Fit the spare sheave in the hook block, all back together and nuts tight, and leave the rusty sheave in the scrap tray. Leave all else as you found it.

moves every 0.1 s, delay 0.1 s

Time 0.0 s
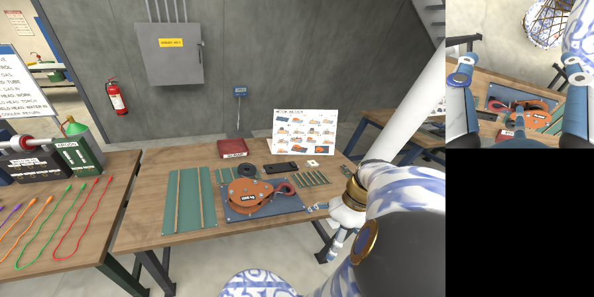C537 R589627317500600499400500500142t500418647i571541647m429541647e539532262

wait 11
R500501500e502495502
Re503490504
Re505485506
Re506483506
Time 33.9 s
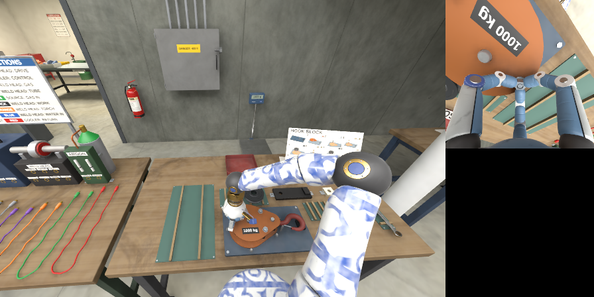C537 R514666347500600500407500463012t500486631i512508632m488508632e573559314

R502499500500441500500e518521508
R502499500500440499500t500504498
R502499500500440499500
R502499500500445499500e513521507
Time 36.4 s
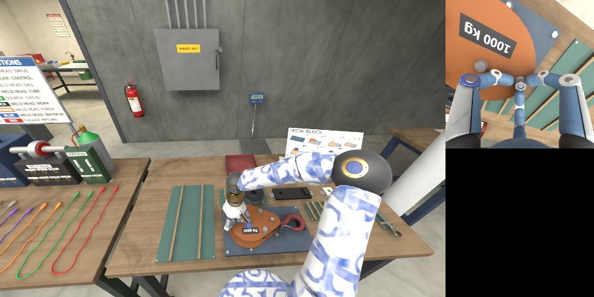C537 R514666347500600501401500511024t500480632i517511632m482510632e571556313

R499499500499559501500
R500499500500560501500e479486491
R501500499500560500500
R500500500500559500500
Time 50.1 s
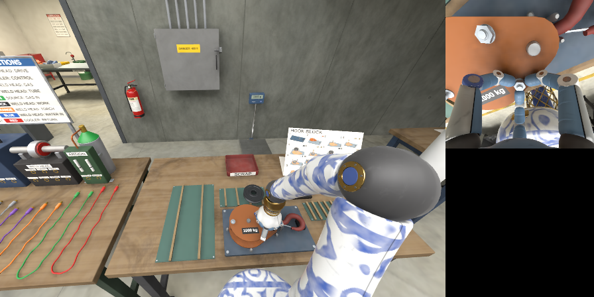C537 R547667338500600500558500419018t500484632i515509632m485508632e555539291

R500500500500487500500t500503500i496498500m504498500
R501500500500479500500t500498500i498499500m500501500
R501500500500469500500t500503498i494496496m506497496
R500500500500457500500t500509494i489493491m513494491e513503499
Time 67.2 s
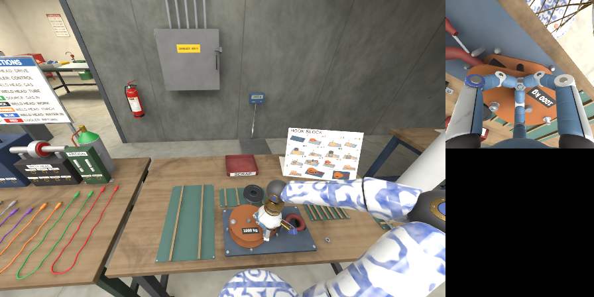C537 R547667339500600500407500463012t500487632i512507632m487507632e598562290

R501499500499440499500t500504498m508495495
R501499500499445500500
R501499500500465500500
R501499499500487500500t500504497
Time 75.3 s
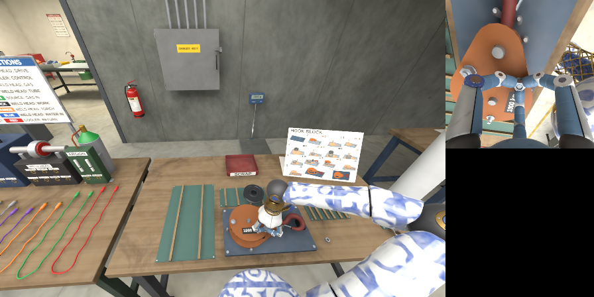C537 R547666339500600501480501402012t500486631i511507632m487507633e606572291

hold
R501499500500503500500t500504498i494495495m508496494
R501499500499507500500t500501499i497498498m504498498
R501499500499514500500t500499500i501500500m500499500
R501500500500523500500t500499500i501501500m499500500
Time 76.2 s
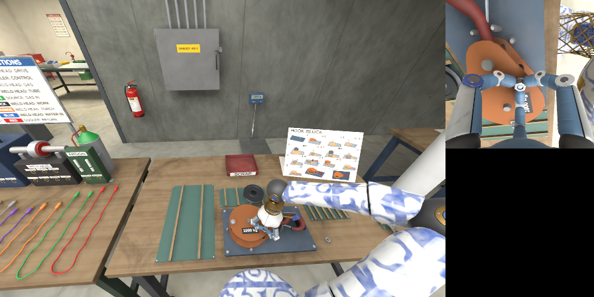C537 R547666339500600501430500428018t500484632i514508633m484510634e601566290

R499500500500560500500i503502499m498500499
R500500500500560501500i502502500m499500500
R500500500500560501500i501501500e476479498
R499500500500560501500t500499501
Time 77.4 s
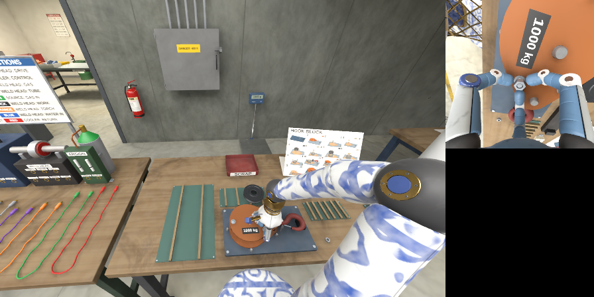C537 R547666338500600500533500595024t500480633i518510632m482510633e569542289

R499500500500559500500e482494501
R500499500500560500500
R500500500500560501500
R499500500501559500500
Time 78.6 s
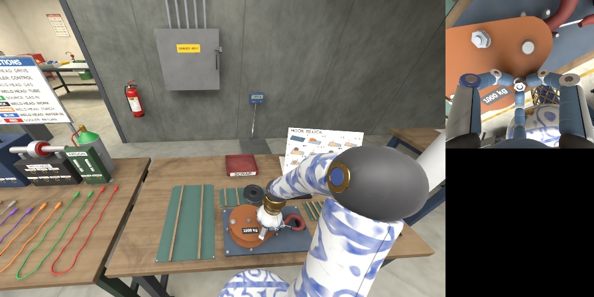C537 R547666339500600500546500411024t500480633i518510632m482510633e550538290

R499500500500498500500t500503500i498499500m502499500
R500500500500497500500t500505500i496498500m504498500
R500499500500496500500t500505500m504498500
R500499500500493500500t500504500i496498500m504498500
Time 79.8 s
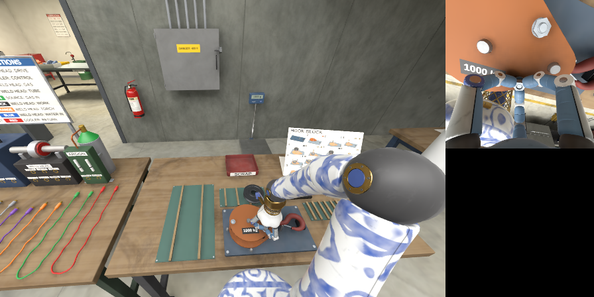C537 R547666338500600500600500496012t500486632i512507631m487507632e557539290

R501499500500440499500
R501499500500441500500
R501499500500441500500e521507498
R501499500500441500500
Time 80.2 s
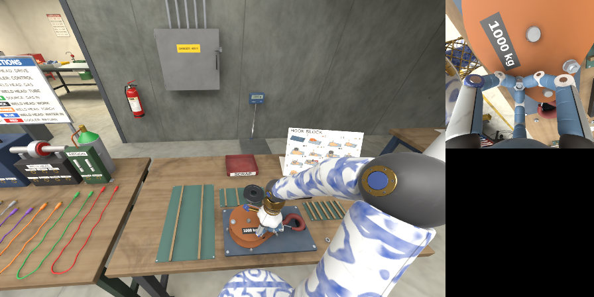C537 R547666338500600500565500576012t500486632i512507632m488507632e564540290

R501499500500441500500
R501499500499441500500e527512500
R501499500499440500500
R501499500500441500500e529516500
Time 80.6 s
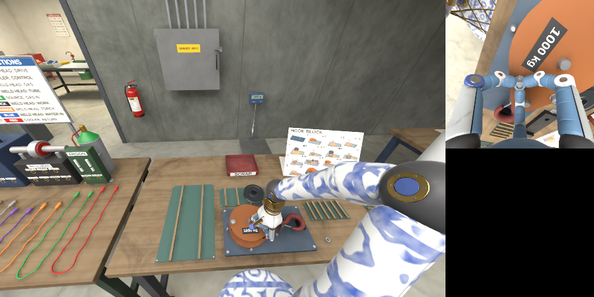C537 R547666338500600500483500599012t500486632i512507632m488507632e574544289

R501499500500441500500t500506496i492495494m506495495
R501499500500440500500
R501499500500440499500e528521501
R501499500500441499500
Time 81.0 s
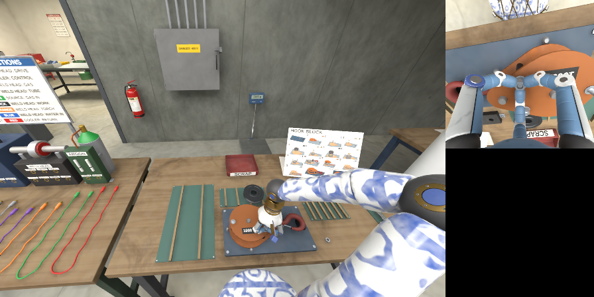C537 R547666338500600500413500549012t500486632i513507632m488507632e586552289

R501499500500441500500
R501498500500441500500e524523500
R501497500500441499500
R501498499499440499500
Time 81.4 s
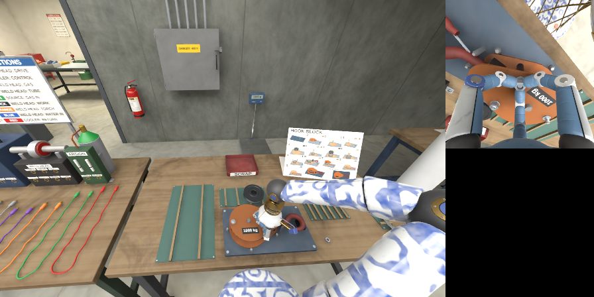C537 R547666339500600501407500463012t500487632i512507632m488508632e597561290

R501499499499440499500e518524503
R501499500500444500500
R501500500500465500500
R500500499500488500500i494495496m508494495
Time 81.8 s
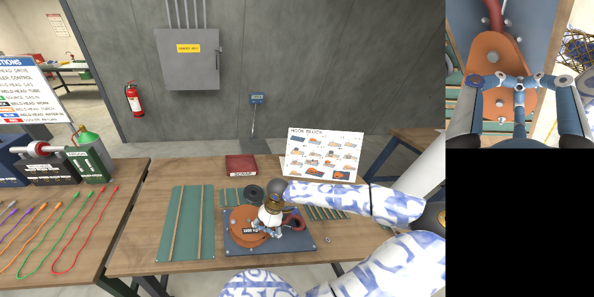C537 R547665339500600500469500405012t500486632i511507631m487507632e605571290

R499500499500498500500t500504498i495496497m506495497
Rt500503498i497497498m505496498
R500499500i496497497
R500495500t500504497
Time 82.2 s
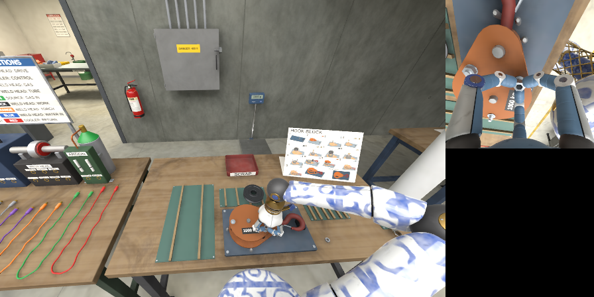C537 R547665338500600500479500402012t500486632i512507632m487507632e605572291

R501489500500501500500
R507485500500506500500
R516486499500513500500
R530491499500524500500
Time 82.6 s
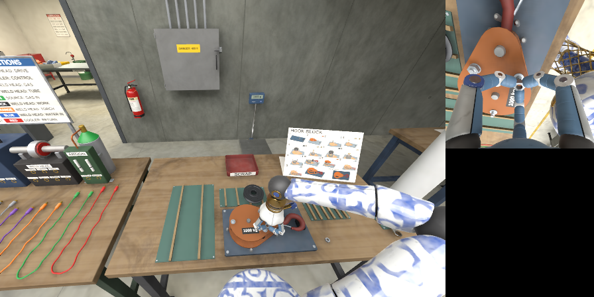C537 R548661338500600501476501403012t500485632i512507632m487507633e605570288

R543496499500534500500e505495468
R551499499499540500500e505496467
R553500499500543500500t500505497i495496496m506496495e501495469
R555500499500545500500t500506497i494496496m507495495
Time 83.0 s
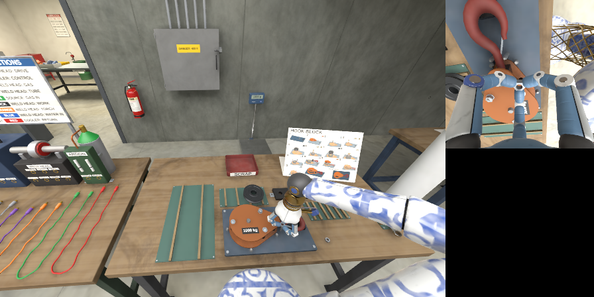C537 R565658338500600500435500424012t500485632i512507632m487507633e607568275

R556500499500545500500i494496495m508495494
R556500499500545499500m507495495
R555500499500544499500e497495488
R555499499500544499500i494496496e499498492
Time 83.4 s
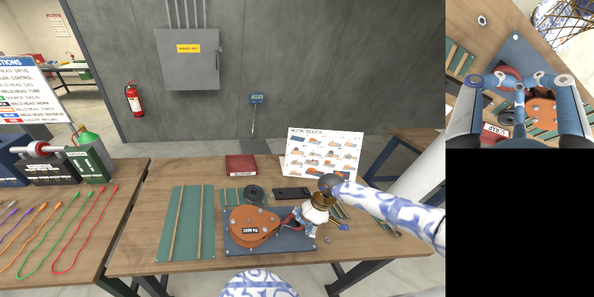C537 R589659337499600500402499481012t500486632i512506631m487507632e606565264

R555500499500544500500e499499497
R555500500500544500500
R554500500500545499500e502502504
R551507500500546499500e504506507
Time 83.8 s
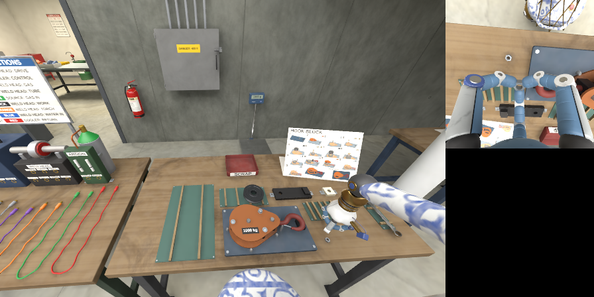C537 R612659337499600500411499545012t500486632i512506631m487507632e606565262

R543517499500546499500e506509511
R529527500500541499500
R515533501500534499500
R505536501500529499500
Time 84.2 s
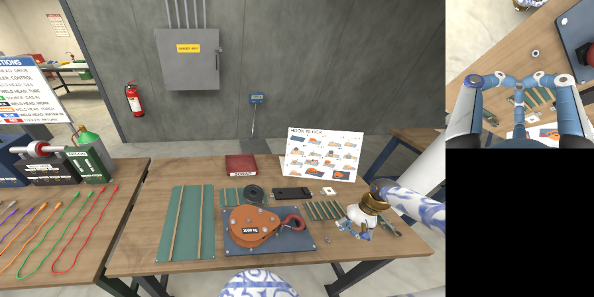C537 R630665336499600500458500591012t500486632i512506631m487506632e609569265

R501536501500525499500
R499533501500521500500e506512511
R499528501500517500500e506512508
R500521500500510500500
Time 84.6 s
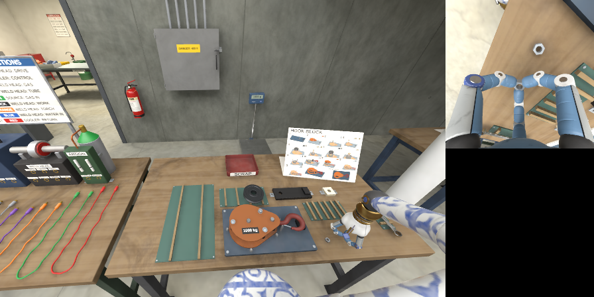C537 R632680336499600500495500600012t500486632i512506631m487506632e612573271

R500513500
R499506500t500505497i496497498m506497496
Rt500504497i497498498m505498497
R500500500
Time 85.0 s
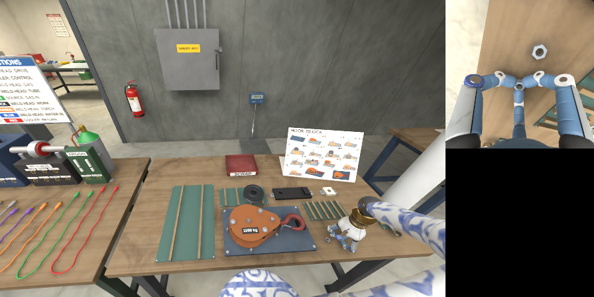C537 R632687336499600500504500600012t500486632i512506631m487506632e613576273

Ri496497498
Rt500503498i497498498m504498498
R500499500t500501499i499499499m501499499
R500498500t500499500i500501500m499500500
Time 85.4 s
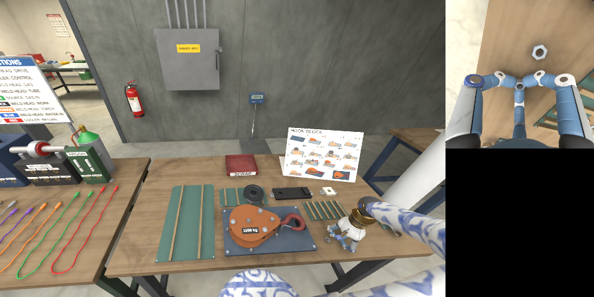C537 R632687336499600500503500600013t500486631i513506632m487507632e613576273

Rt500499500i501501500
R500499500t500498500i502501500m498501500
Rt500497500i502501500
Rt500495500i504502500m496503500
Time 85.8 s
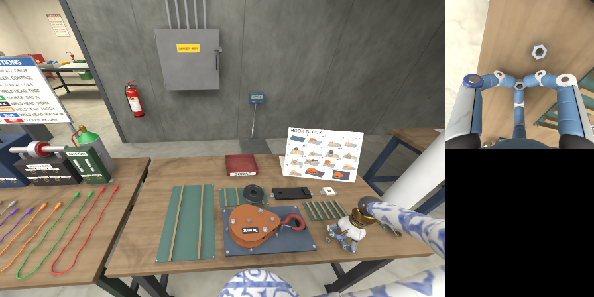C537 R632687336500600500503500600016t500484632i514508632m486507633e613576273

Ri503502500
hold
R500498500t500499501i501501501
R500493500500502500500
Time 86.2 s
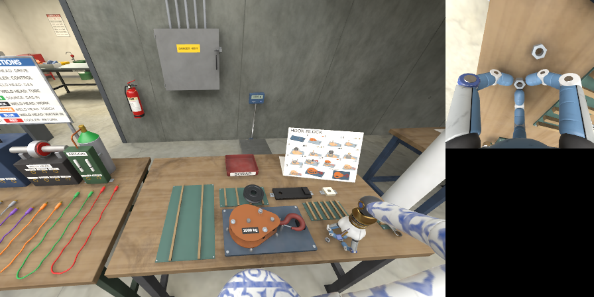C537 R632687336500600500503500600025t500479632i518510632m482510633e613576273

R499486500500504500500
R499475500500507500500
R499465500500509500500i500501500
R497459500500513500500e486477492
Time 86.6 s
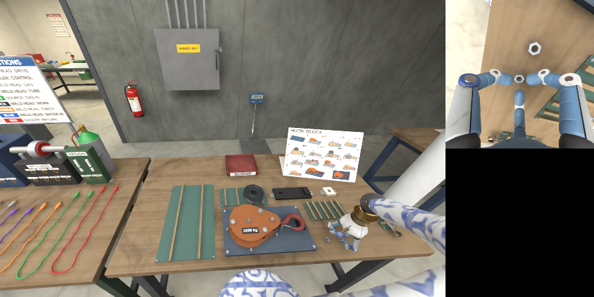C537 R632680336500600500509500600026t500479633i518510633m482510633e611572272

R492458502500516500500e484477494
R481464505500524500500
R468471508500531501500
R457483512500536501500
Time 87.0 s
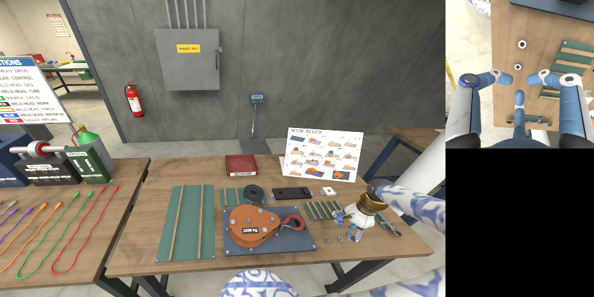C537 R628664338501600500535499594026t500479633i518511633m482510633e603561270

R451494513500539501500
R448499514500540501500e473482519
R447500514500540501500e474485519
R447500513500540502500
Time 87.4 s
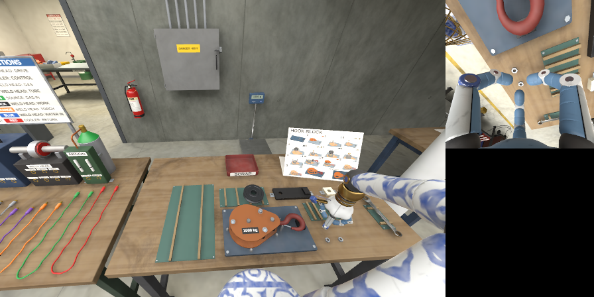C537 R608659343501600500579499561026t500479633i518511633m482510633e590550277

R447500513500539502500
R447500514500539501500
R447500514500540501500
R449500513500539501500e475494516
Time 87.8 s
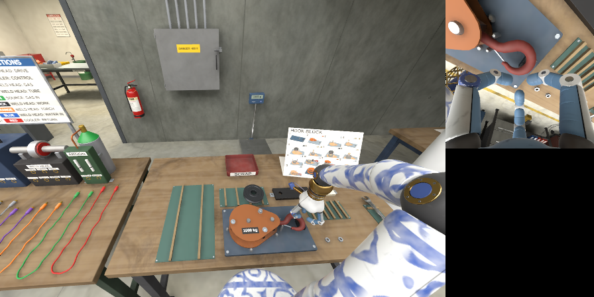C537 R585659349500600500600500506026t500479633i518511633m482510633e577545286

R448500513500539501500e476496516
R449500514500539501500e476497516
R449500513500539501500e476498516
R456499511500534500500e479499513
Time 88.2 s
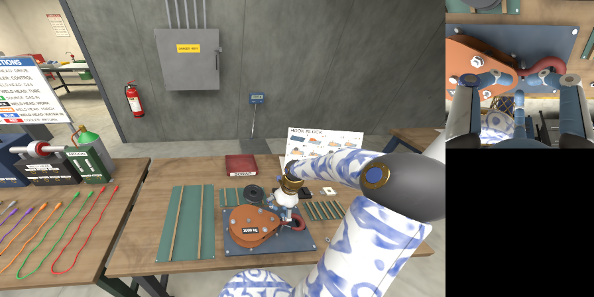C537 R563659355500600500587500450026t500479633i518511633m482510633e565542294

R465499509500527500500
R476500506501519501500
R485500504501512501500
R493500501
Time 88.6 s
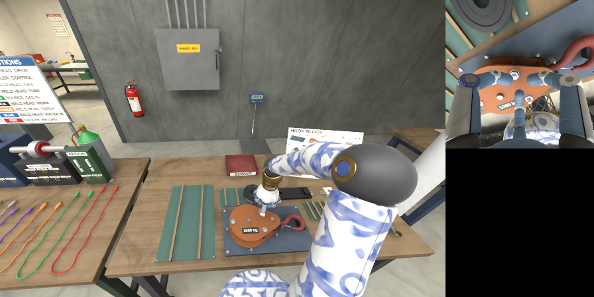C537 R548659359500600500559500419026t500479633i518511633m482510633e558542298

hold
R500500500500500500500
hold
hold
R500505500
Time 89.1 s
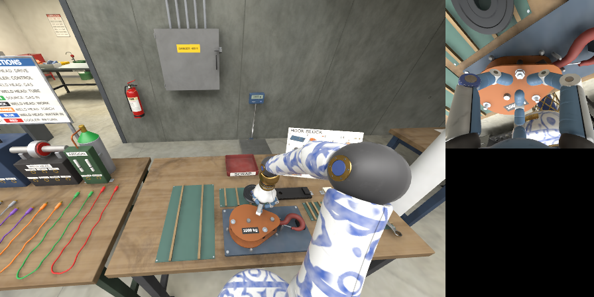C537 R546659359500600500555500416026t500479633i518511633m482510633e557542299

R500511500500501500500
R500514501e496504510
R501514501500501500500e493503510
R500512500e494503508
